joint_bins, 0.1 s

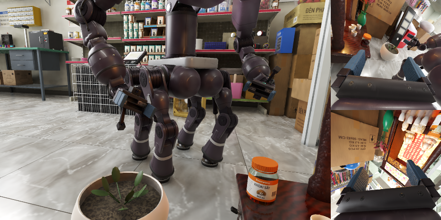R joints 4 34 -22 83 51 57 135, 364 -377 427, 100 -3 -9, -2 90 -43, 94. L joints 13 30 -17 91 -44 50 -118, 395 159 457, 40 -91 -8, -85 -41 32, 94. Torso joints 39. Camera 899 -592 536, -85 49 -20, 50 87 2

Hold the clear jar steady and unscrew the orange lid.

131 128 130 129 127 129 129 255 131 126 132 129 124 130 129 255 121
